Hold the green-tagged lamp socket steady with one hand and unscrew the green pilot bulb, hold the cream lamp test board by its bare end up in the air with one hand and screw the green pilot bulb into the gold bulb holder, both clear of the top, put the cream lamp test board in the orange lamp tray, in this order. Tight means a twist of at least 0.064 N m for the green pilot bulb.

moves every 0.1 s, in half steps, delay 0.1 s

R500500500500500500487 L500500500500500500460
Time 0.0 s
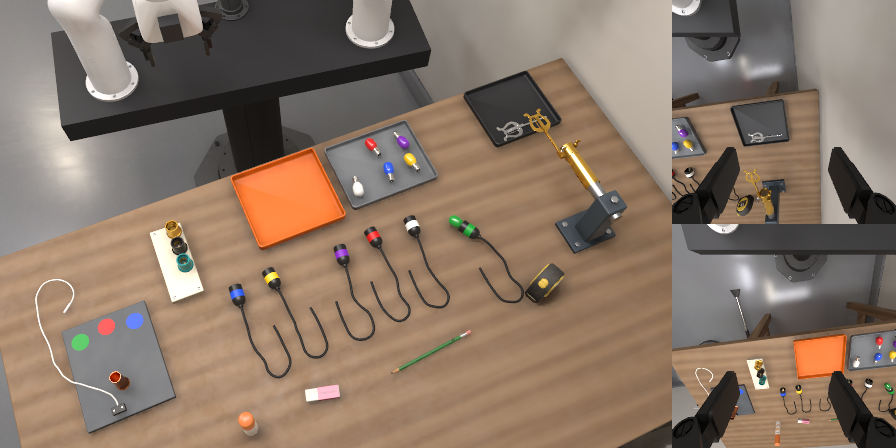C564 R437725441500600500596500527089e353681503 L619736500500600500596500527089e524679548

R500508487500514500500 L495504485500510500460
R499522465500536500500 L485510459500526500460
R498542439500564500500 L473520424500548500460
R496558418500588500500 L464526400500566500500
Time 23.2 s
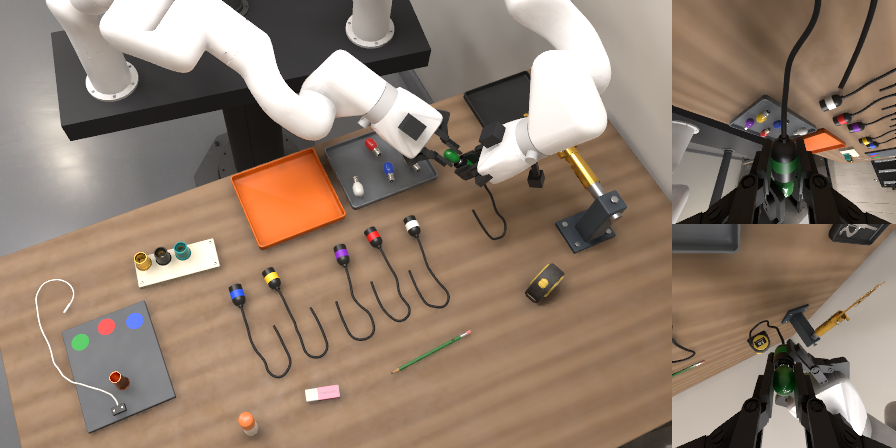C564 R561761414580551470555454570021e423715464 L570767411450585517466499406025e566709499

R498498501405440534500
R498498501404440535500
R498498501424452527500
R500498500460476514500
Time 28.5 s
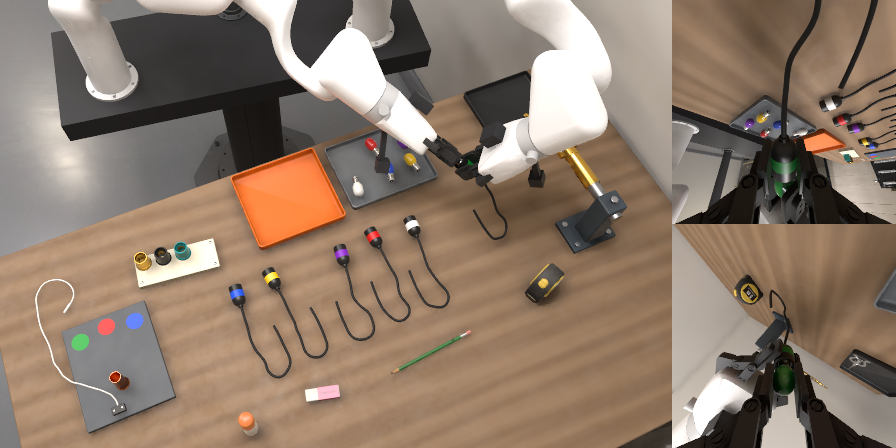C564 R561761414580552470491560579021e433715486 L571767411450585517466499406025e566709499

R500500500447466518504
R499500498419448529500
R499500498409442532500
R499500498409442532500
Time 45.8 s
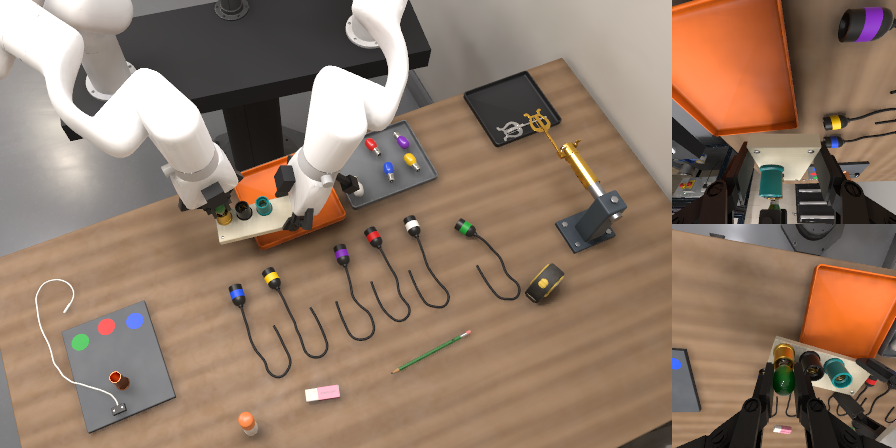C564 R453764387508600503590491542021e366699452 L484774390463593492523501403063e535699496

R500502500509612505500e516484519
R500500500508610503500e517482521
R500500500507612506500e519482522
R500500500507612506500
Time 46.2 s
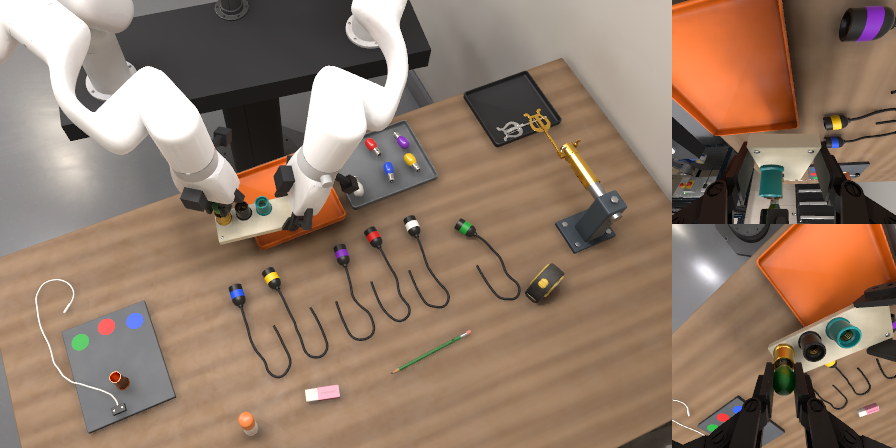C564 R453764387508600504594494465021e369695456 L484774390463593492523501403063e535699496

R500502500509612505500
R498502501508612503500
R500502500508612503500
R501500502507612506500
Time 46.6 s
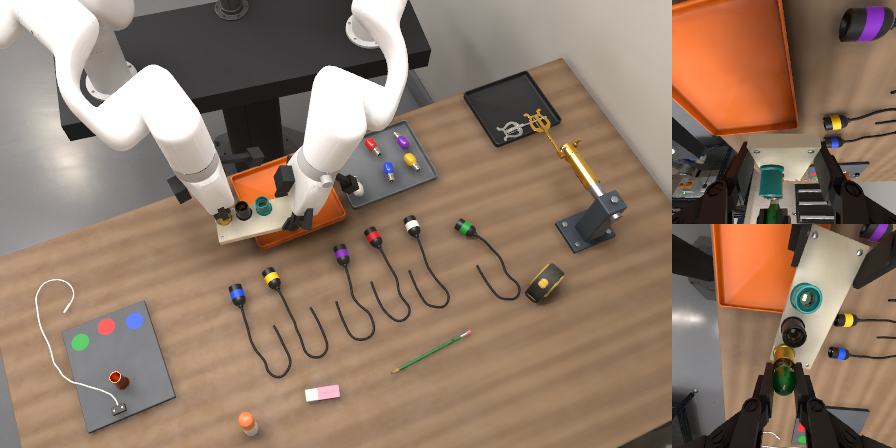C564 R453764387508600504541500409021e373692460 L484774390463593492524501403063e535699496

R500502500509612505500
R500500500509612505500
R498502501506610504500
R500500500506612504500e509494509
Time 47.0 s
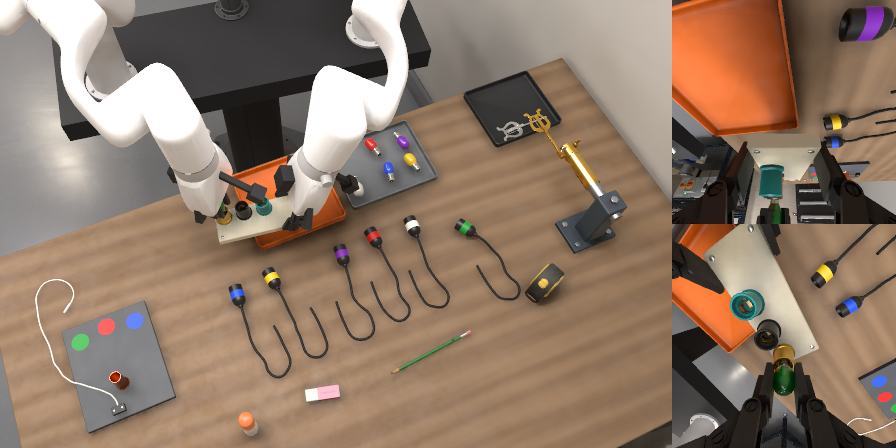C564 R453764387508600504463506407021e377690463 L484774390463593492523501403063e535699496

R501502502509612505500
R500502500509614505500
R501502502509610505500
R500500500507612506500
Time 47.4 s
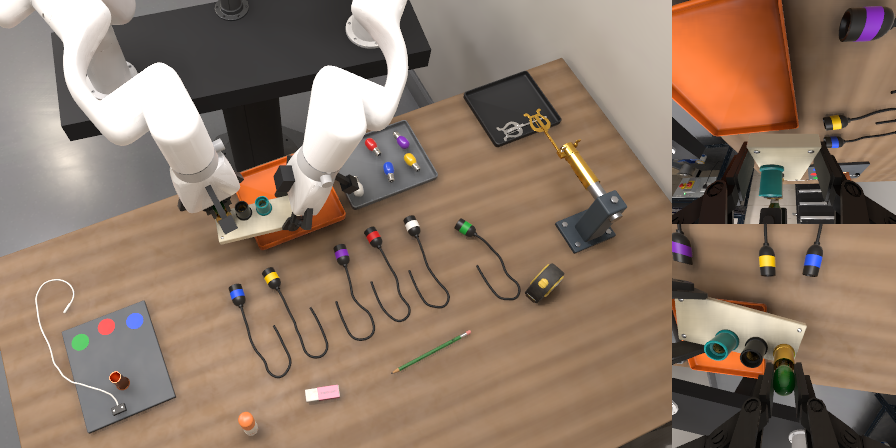C564 R453764387508600504408509461021e379689465 L484774390463593492523501403063e535699496

R500502500507610506500
R498500501509610505500
R500502500509612505500
R500502500509614505500
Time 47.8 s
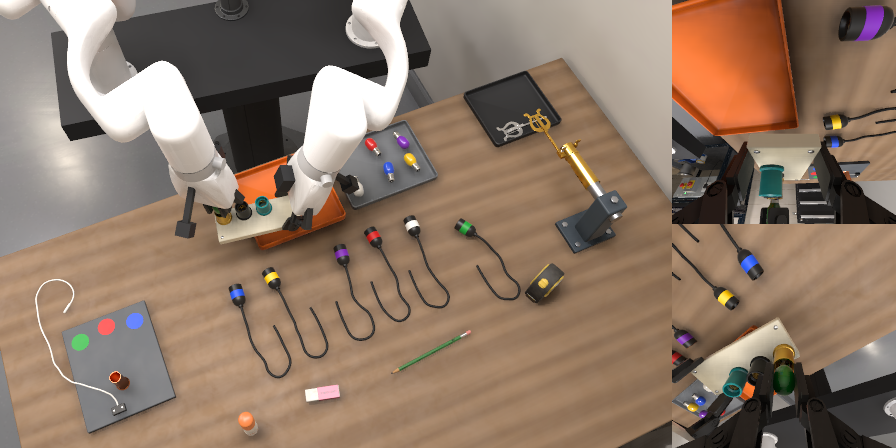C564 R453764387508600503408506538021e382689467 L484774390463593492523501403063e535699496

R501502502507612506500
R501502502509610505500
R500502500509610505500
R500502500509610505500
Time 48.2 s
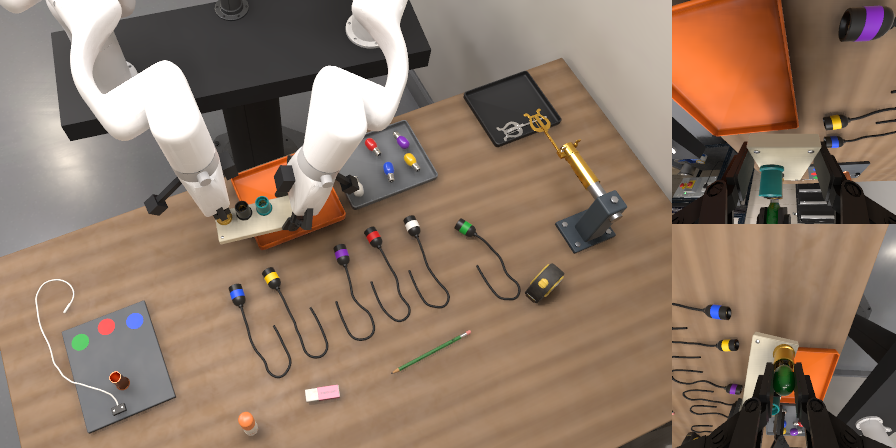C564 R453764387508600503463500593021e384688469 L484774390463593492523501403063e535699496

R500500500509612505500e502500504
R500500500509612505500e501500502
R500502500509614505500
R500502500506590504500
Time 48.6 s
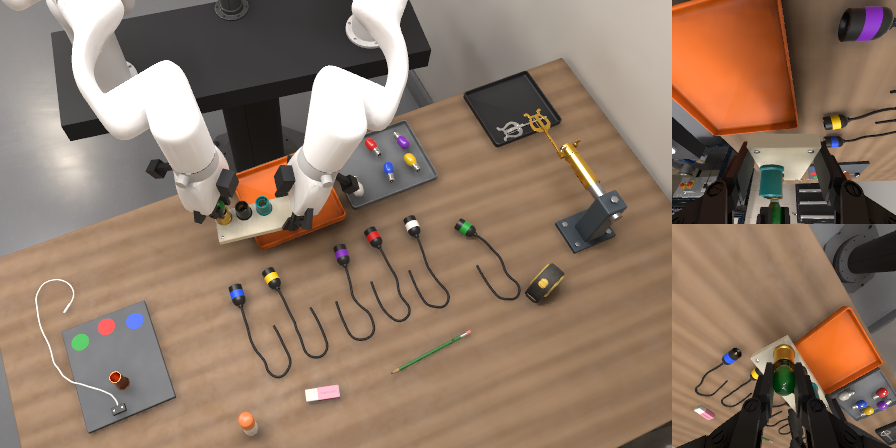C564 R453764387508600503540494592021e385688469 L484774390463593492523501403063e535699496

R501502502503546501500
hold
R500500500
hold
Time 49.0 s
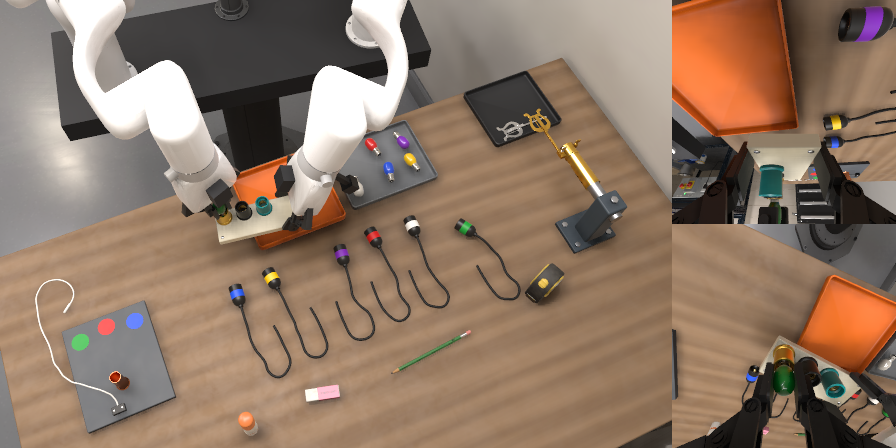C564 R453764387508600503573492568021e386688470 L484774390463593492523501403063e535699496

R500500500500500500511
hold
R500500500498492501500
R499498498496454500500 L502500499501500502500
R500498500494412496500 L500500500
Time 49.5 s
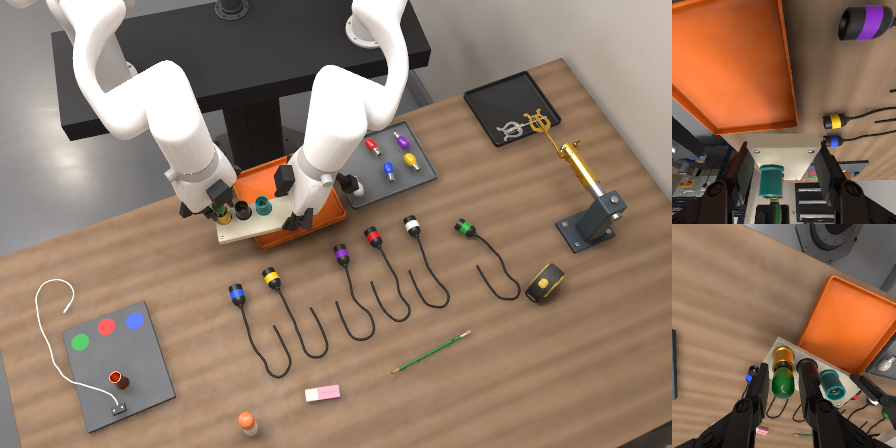C564 R453765387508600503571492570032e386688470 L484774390463593492524501403063e535699496

R499498498491388495500 L500500500
R500500500491382495500
R503500501491384495500
R500500500492384497500
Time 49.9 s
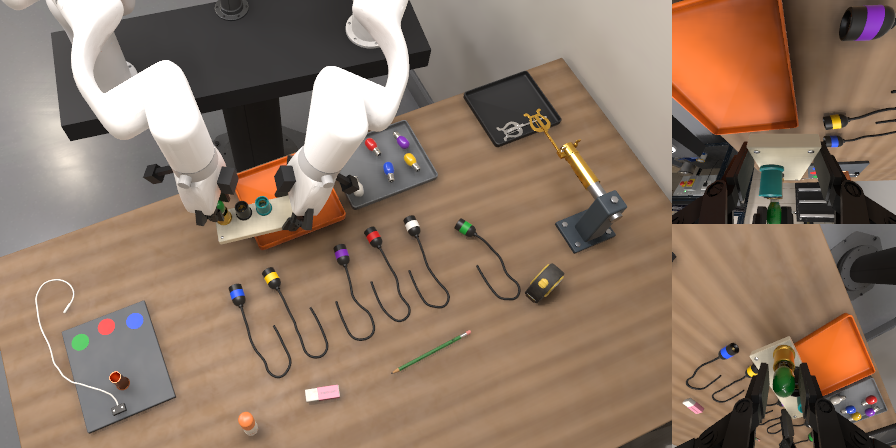C564 R453764387508600503509496599032e385688469 L484774390463592493523502403063e536699496

R499500498491384495500
R500500500491382495500e487502491
R498500501489384496500e484502490
R500500500489382496500
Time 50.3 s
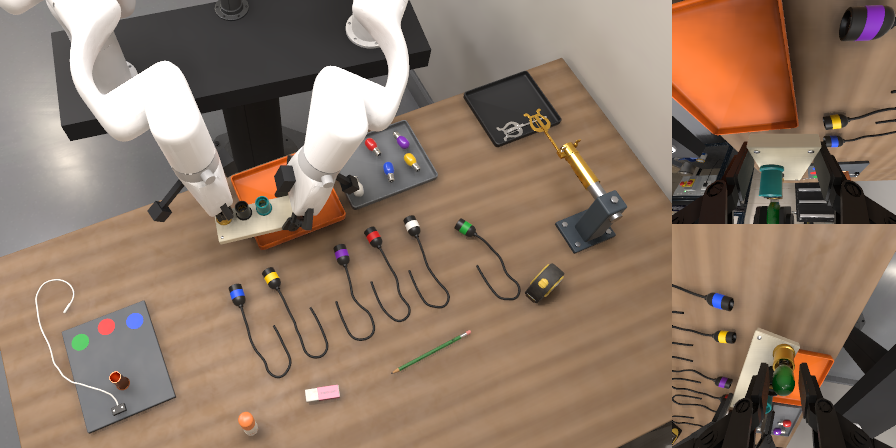C564 R453764387508600503433503574032e383688468 L484774390463592492523502403063e536699496

R502498499491382495500
R500502500492384497500
R497500499492384497500
R501500502491382495500
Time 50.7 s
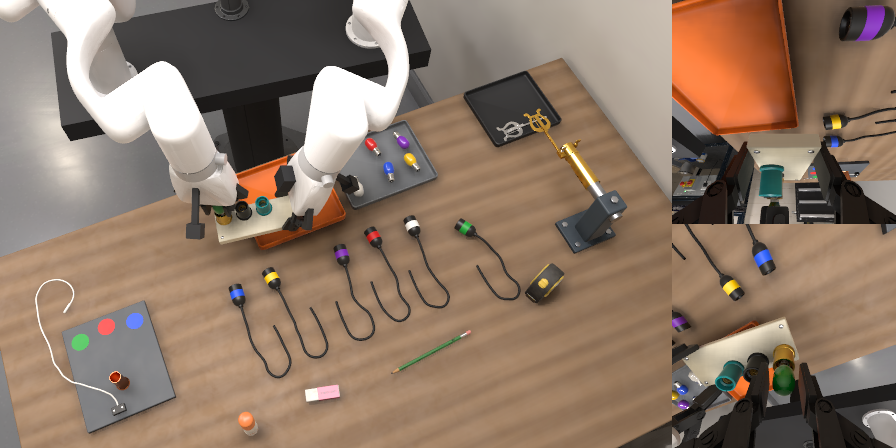C564 R453764386508600503400508501032e380689466 L484774390463592492523502403063e536699496

R500500500491384495500
R497500499492384497500
R503500501492384497500e483508484
R502500499491384495500
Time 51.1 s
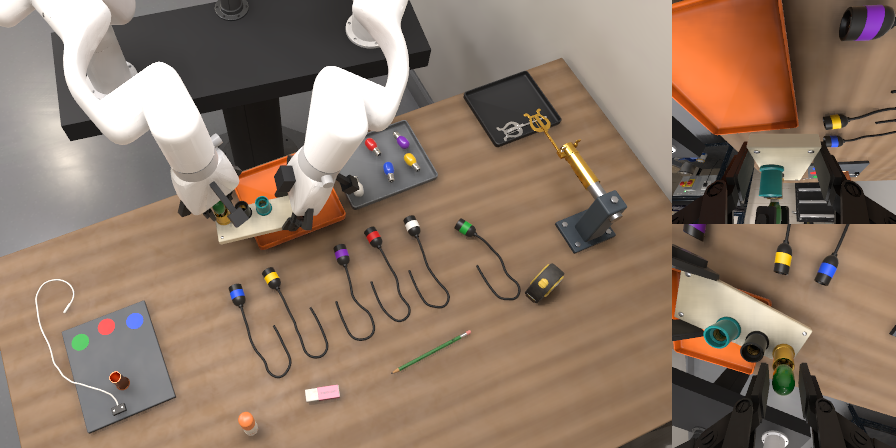C564 R453764387508600503432507427032e378690465 L484774390463592492523502403063e536699496

R497500499491384495500
R500500500492384497500
R501500502492382497500
R500500500491384495500
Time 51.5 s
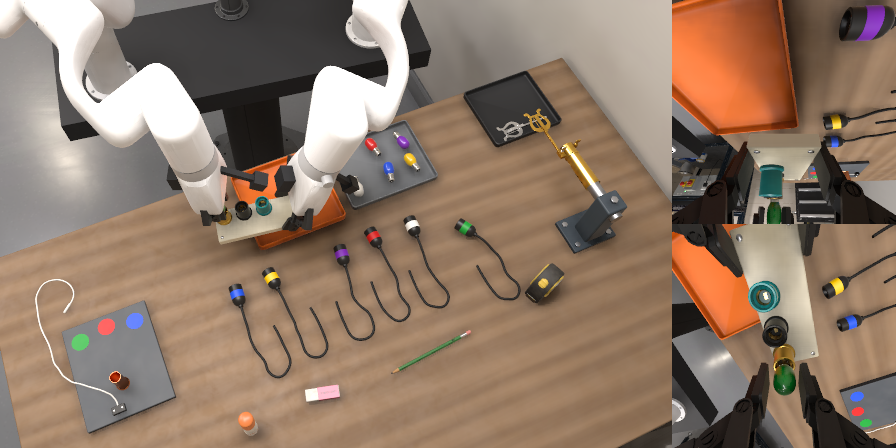C564 R453764387508600503508502400032e375691462 L484774390463592492523502403063e536699496

R497500499491384495500e477514480
R502500499491382495500e477518475
R500502500492382497500e479520474
R499498498492382497500
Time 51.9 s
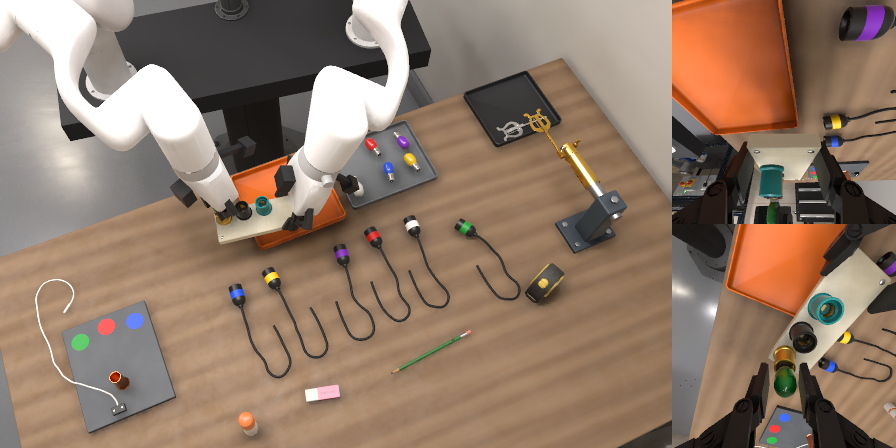C564 R453764387508600503579496438032e371694458 L484774390463592492523502403063e536699496

R501500502492382497500
R500500500491382495500
R500502500491384495500
R500502500492390497500
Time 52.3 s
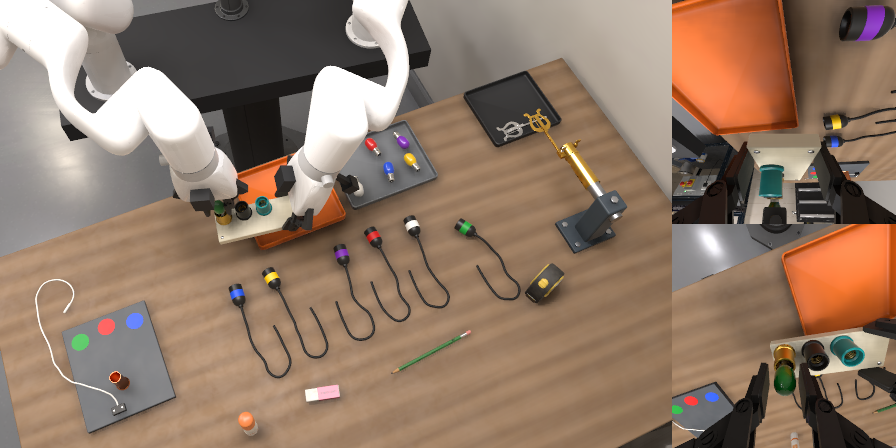C564 R453764387508600503598492516032e367697454 L484774390463592492523502403063e536699496

R500500500495430498500
R500498500497472499500
hold
hold
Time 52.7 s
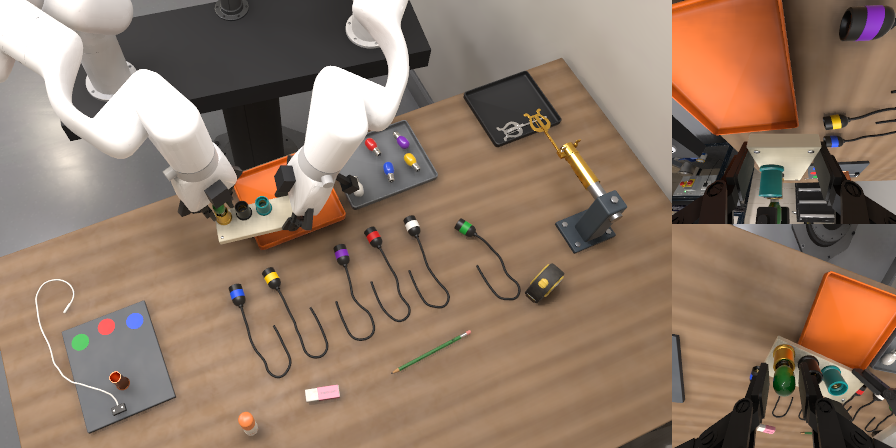C564 R453764387508600503576492564032e364700451 L484774390463592493523502403063e536699496

R500500500500500500486
hold
hold
hold
R500500500500500500493
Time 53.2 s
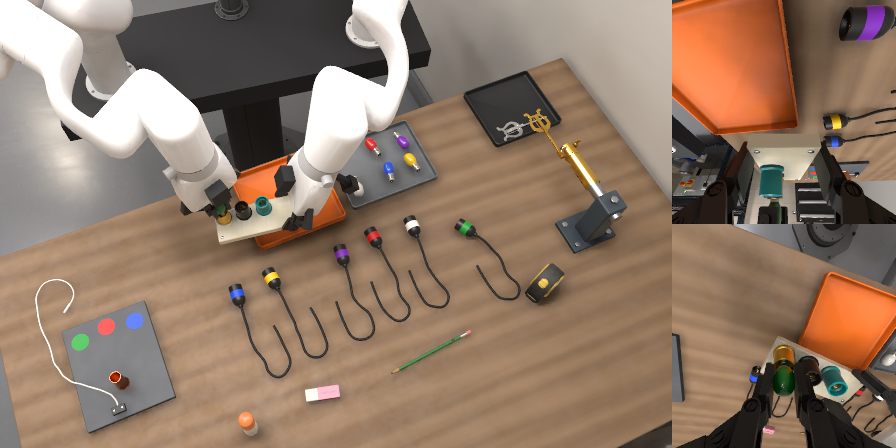C564 R453764387508600503576492564021e364700451 L484774390463592493523502403063e536699496

hold
hold
hold
R500500500503526501500
R500500500506570504500e509490509
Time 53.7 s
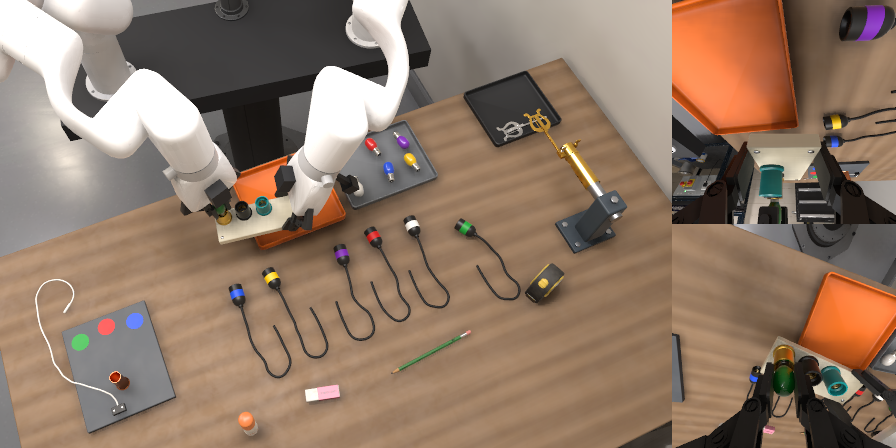C564 R453764387508600503576492564021e364700451 L484774390463592493523502403063e536699496

R500500500509602505500
R500502500509616505500
R500500500509618505500
R500500500508618503500
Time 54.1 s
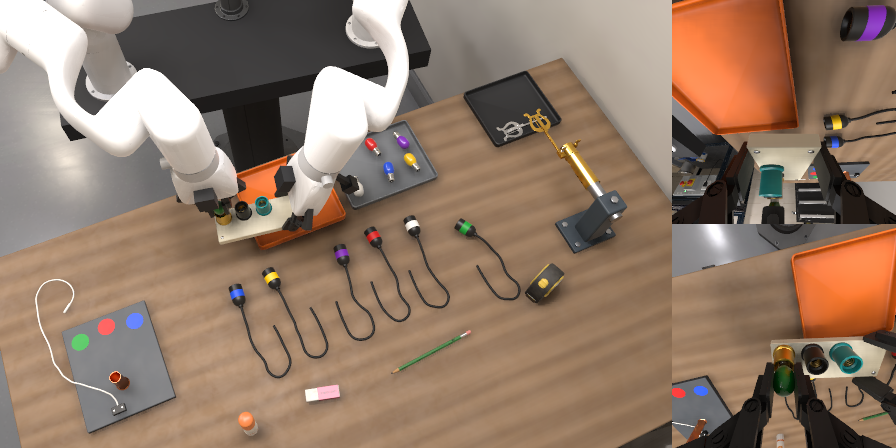C564 R453764387508600504599492508021e367697454 L484774390463592493524502403063e536699496

R500500500508618503500
R498500501508616503500
R500500500509616505500
R500500500509618505500e516490515
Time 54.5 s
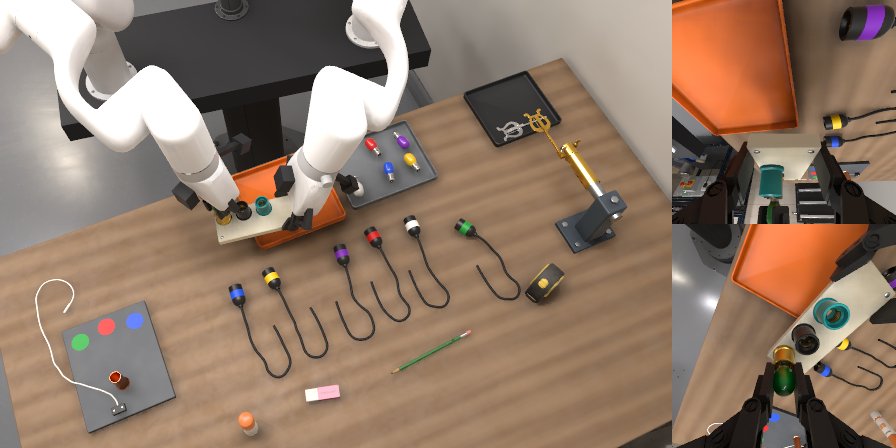C564 R453764387508600503573497432021e372693459 L484774390463593492523501403063e535699496

R499500498508618503500e513492514
R498502501508616503500
R498500501509616505500
R500500500509618505500
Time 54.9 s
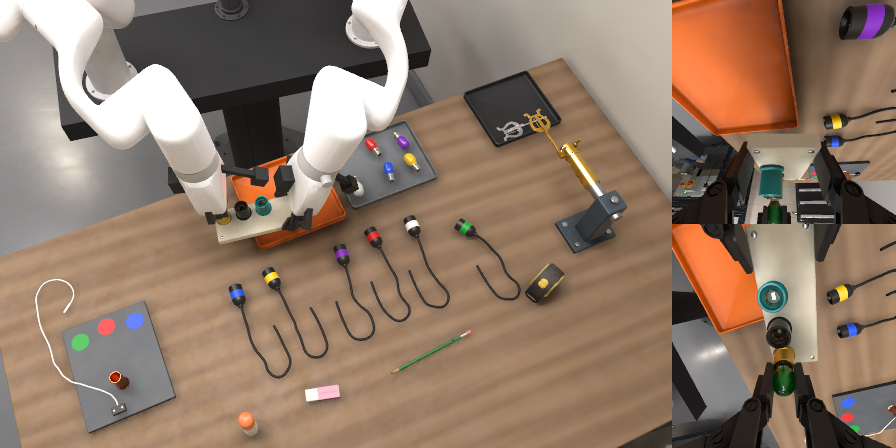C564 R453764387508600504499504400021e375691462 L484774390463593492523501403063e535699496

R500500500509618505500
R498500501509616505500
R498500501509618505500
R500500500509618505500
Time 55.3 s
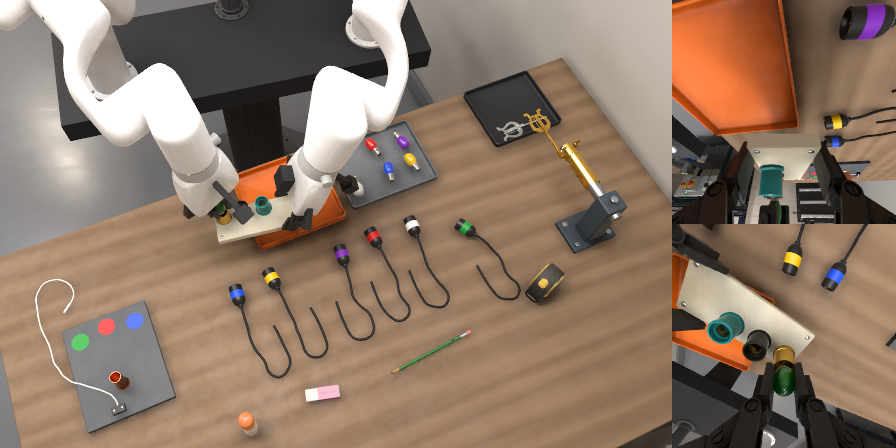C564 R453764387508600504426508434021e379690464 L484774390463593493523502403063e536699496

R500502500509618505500
R500500500509618505500
R500500500507616506500e505496506
R501500502509618505500
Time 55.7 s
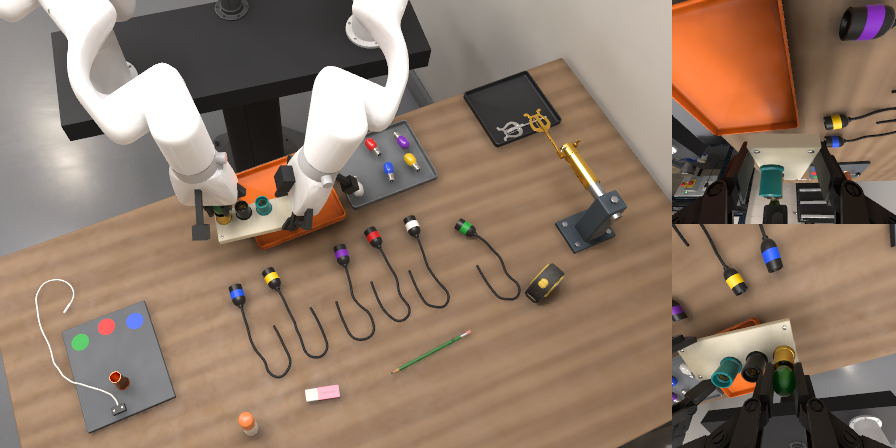C564 R453765386508600504403507522021e382689467 L484774390463592493523502403063e536699496

R501502502509616505500
R498500501509618505500
R500500500509616505500
R501500502509616505500
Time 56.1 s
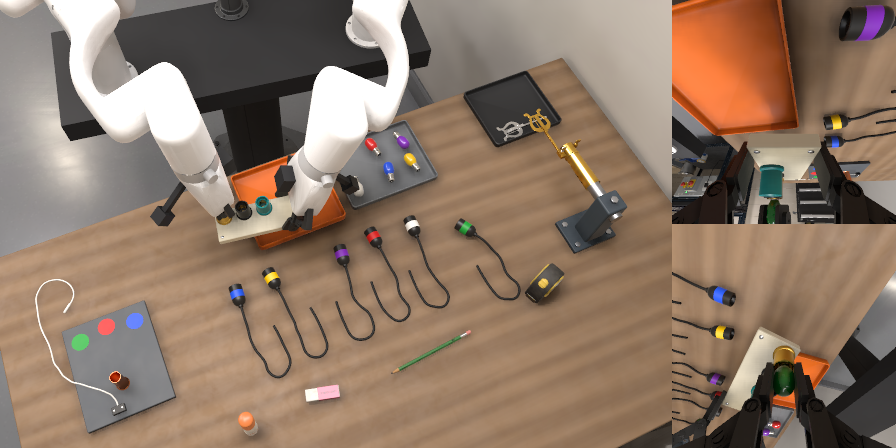C564 R453765387508600503442502581021e383689468 L484774390463592493523502403063e536699496

R500500500509618505500
R501500502509618505500
R500500500508616503500
R500500500508618503500
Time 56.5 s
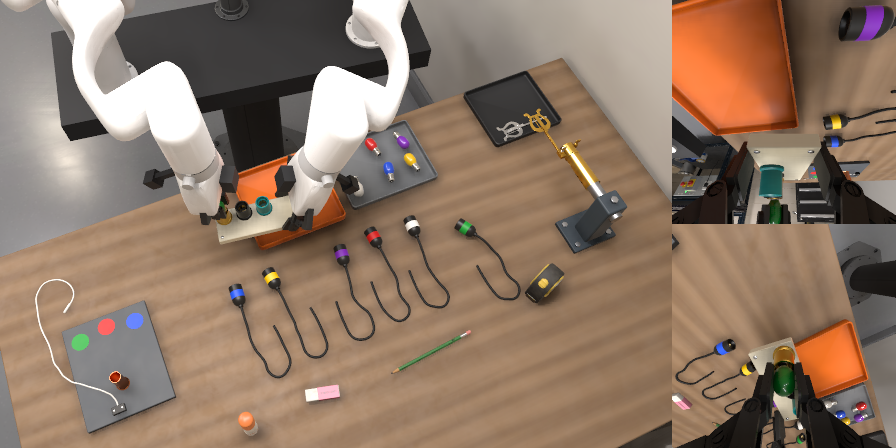C564 R453765387508600504520495598021e385688469 L484774390463592493523502403063e536699496

R500500500506594504500
R500502500504548503500
R500500500
hold
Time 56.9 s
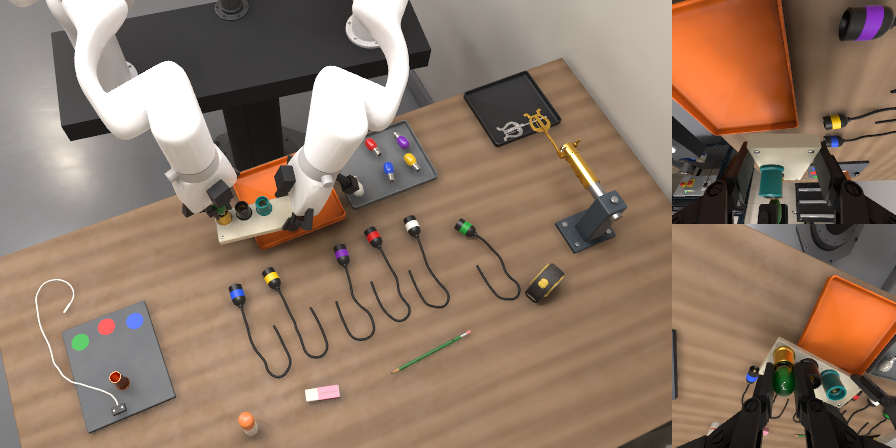C564 R453765387508600503573492567021e386688470 L484774390463592492523501403063e536699496

R500500500
R500500500500500500511
hold
hold
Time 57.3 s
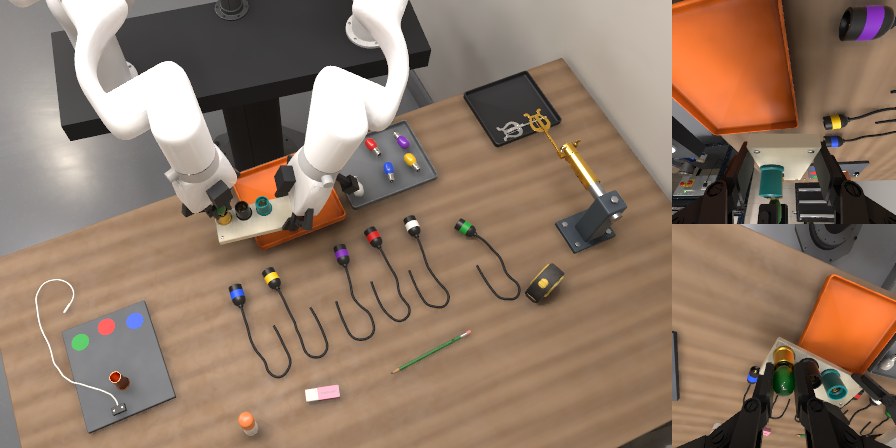C564 R453765387508600503574492567024e387688470 L484774390463592492523501403063e536699496

hold
R500500500499492498500
R500500500496456497500
R500500500492418497500e489502492
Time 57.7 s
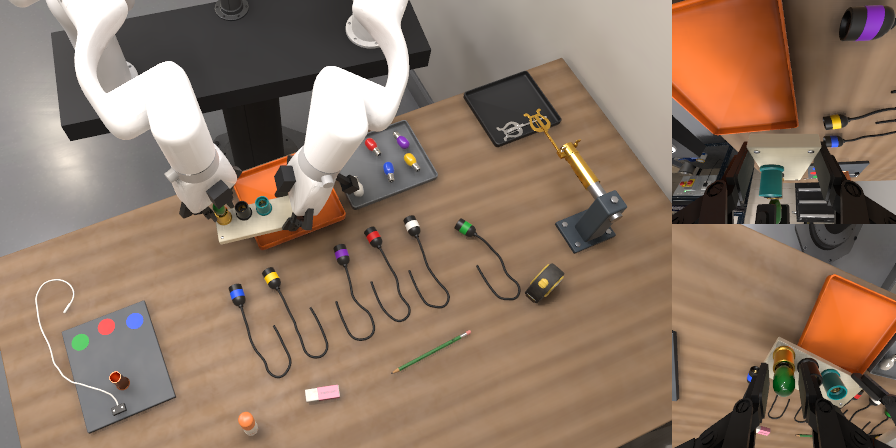C564 R453765387508600503572492568032e386688470 L484774390463592493523502403063e536699496

R501500502492394497500
R500502500492388497500
R500500500492388497500
R500500500491390495500
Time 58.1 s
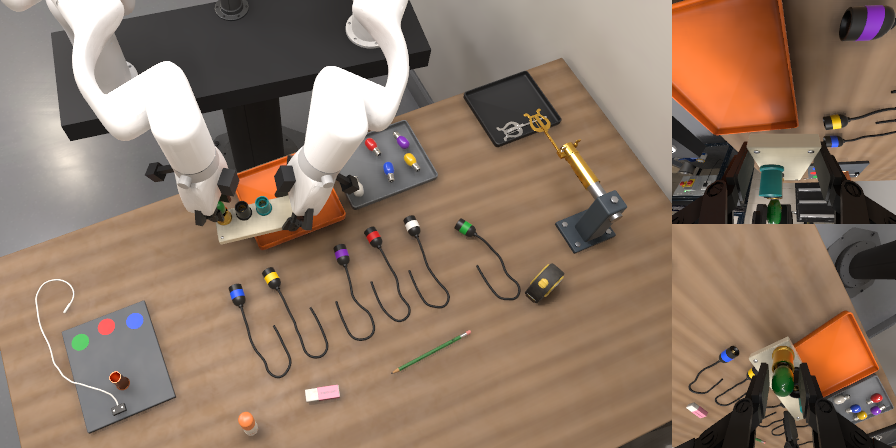C564 R453765387508600503514496599032e384688469 L484774390463592492523502403063e536699496

R500500500491390495500
R499500498492388497500
R500500500492388497500
R500498500491388495500
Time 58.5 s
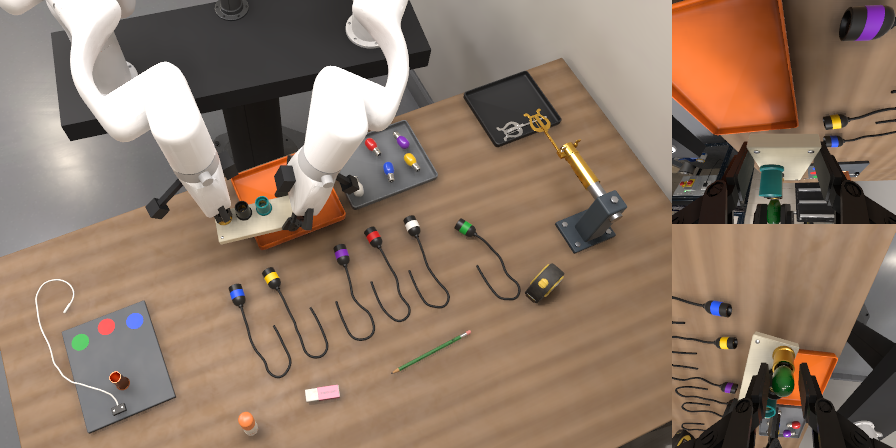C564 R453765387507600503440502580032e383688468 L484774390463592492523502403063e536699496

R498500501491390495500
R501502502492388497500e486504489
R501502502492390497500
R499500498492388497500
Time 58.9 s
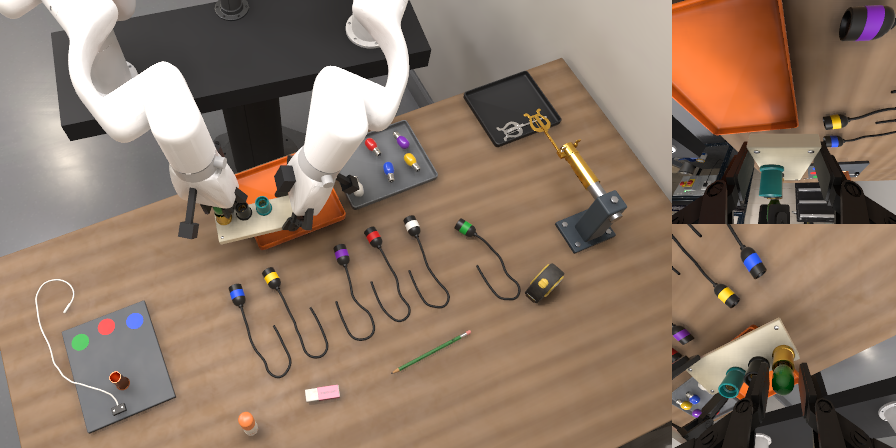C564 R453765387508600503401507514032e381689467 L484774390463592492523502403063e536699496

R500498500491390495500
R502500499493390494500
R499502498494390496500
R500502500492388497500
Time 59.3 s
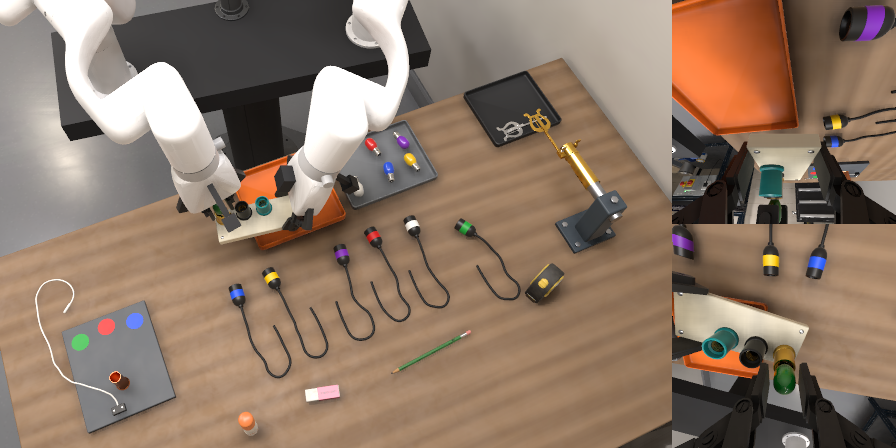C564 R453765387508600503421508440032e379689465 L484774390463592492523502403063e536699496

R501498502491388495500e482506486
R500498500491388495500e481508483
R499502498492390497500e483510482
R500500500492388497500e483510484
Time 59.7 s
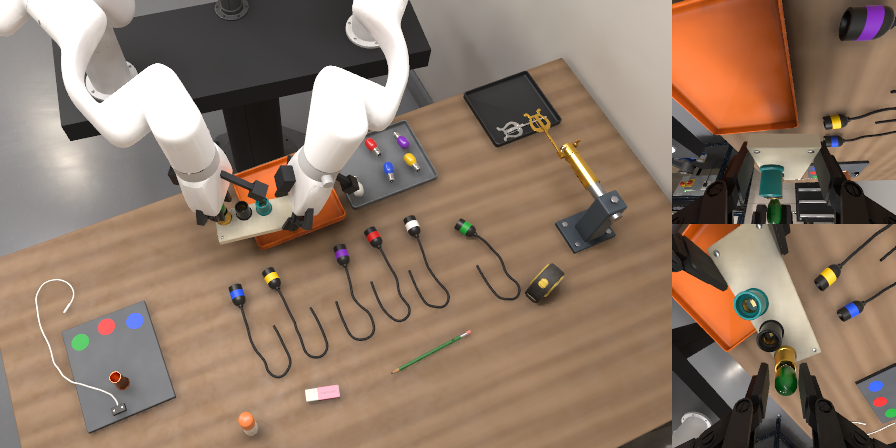C564 R453765387508600503487504401032e376691462 L484774390463592492523502403063e536699496

R503498501492388497500e483510484
R496500497492390497500e481512483
R499500498491390495500
R501500502491388495500
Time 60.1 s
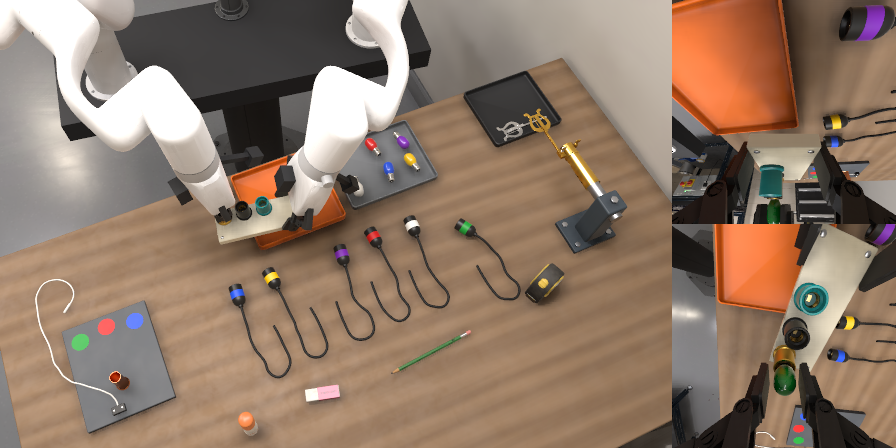C564 R453765386507600503562498421032e372693459 L484774390463592492523502403063e536699496

R501502502492388497500
R500500500492390497500
R500500500492390497500
R499500498492390497500
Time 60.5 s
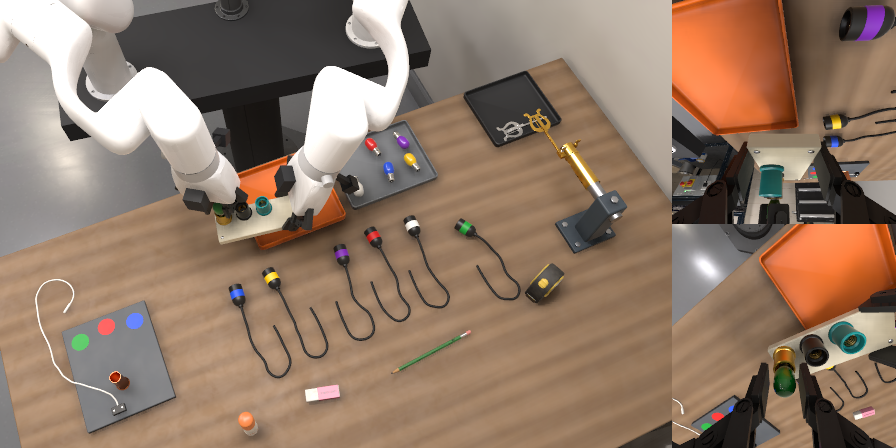C564 R453765387508600503599493489032e368696455 L484774390463592492523502403063e536699496

R501502502492388497500e480528472
R500500500492396497500
R500500500495432498500
hold
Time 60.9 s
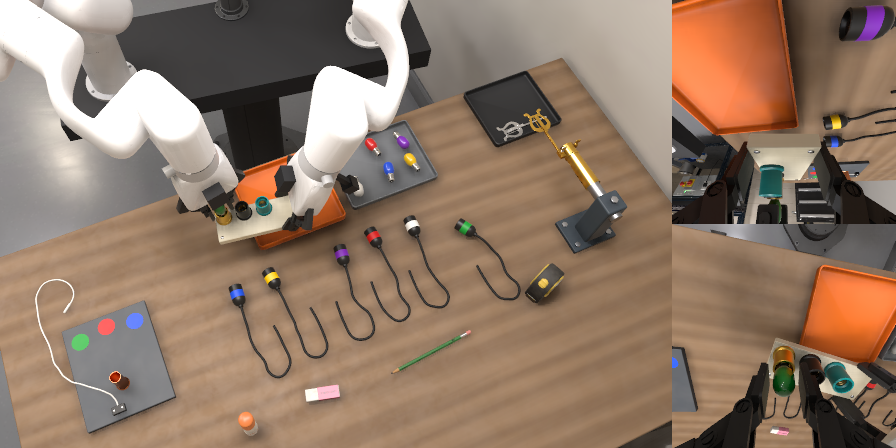C564 R453765387508600503579492561032e364700451 L484774390463592492523502403063e536699496

R501500502500496500500
hold
hold
R500500500500500500486
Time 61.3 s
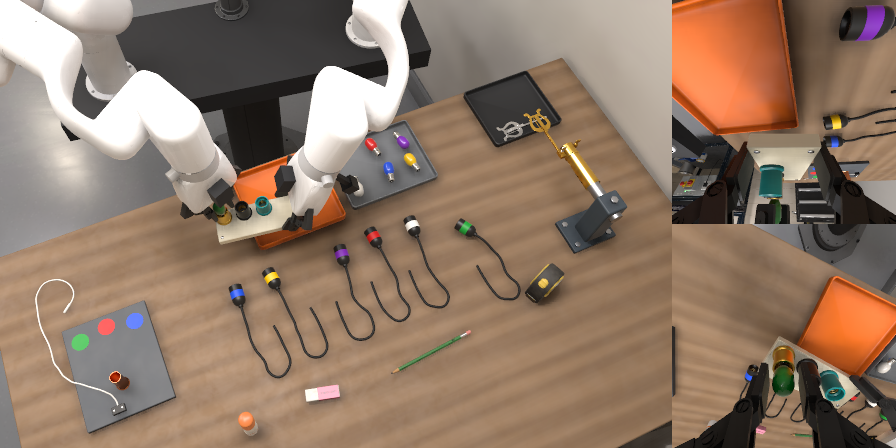C564 R453765387508600503571492570032e364701450 L484774390463592493523502403063e536699496

hold
hold
hold
R500500500503526501493
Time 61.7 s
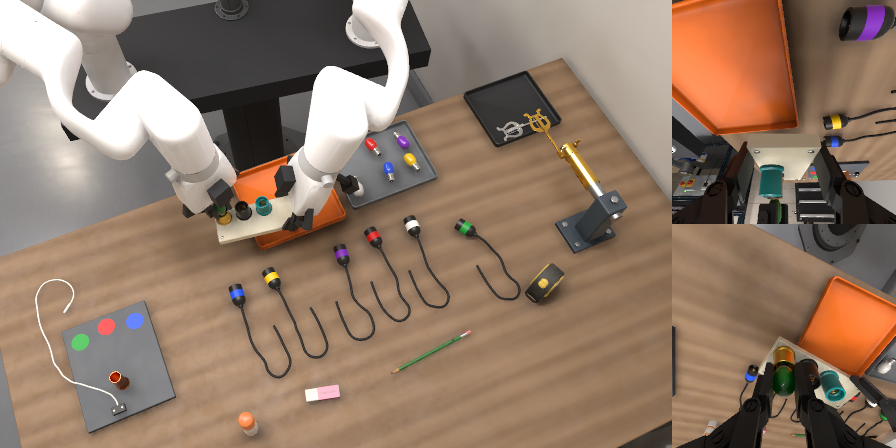C564 R453765387508600503571492570021e364701450 L484774390462592492523502403063e536699496

R500500500505568502500
R500500500508602503500
R500500500509616505500
R500500500509618505500
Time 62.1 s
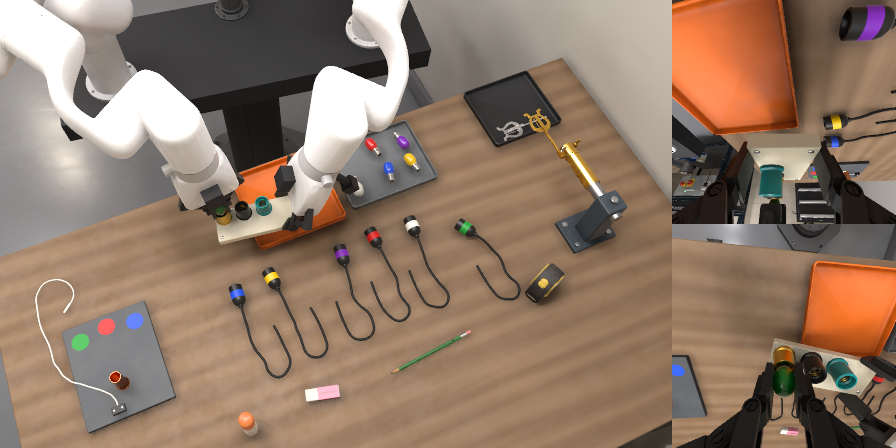C564 R453765387508600503593492536021e366699452 L484774390463593493524502403063e536699496

R500500500508616503500
R500500500508616503500
R500500500508618503500
R500498500509618505500e517488516
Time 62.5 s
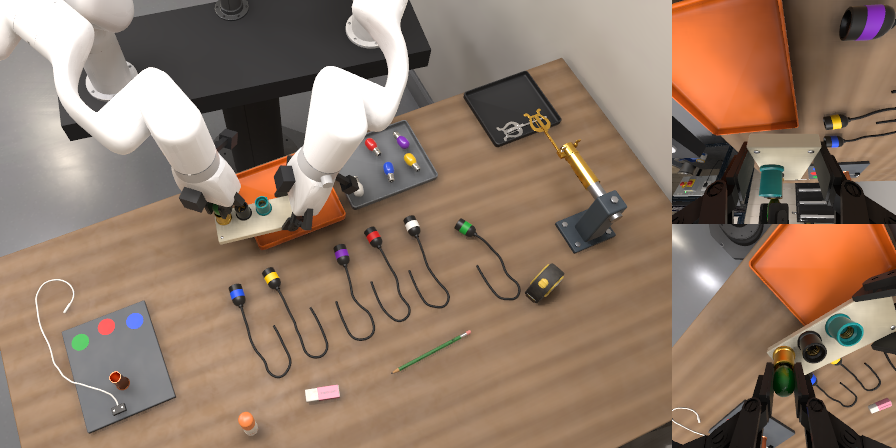C564 R453765387508600503590495456021e370694457 L484774390463593493523502403063e535699496

R500500500509616505500e514490516
R499500498508616503500e514490516
R500500500508616503500
R500500500508616503500
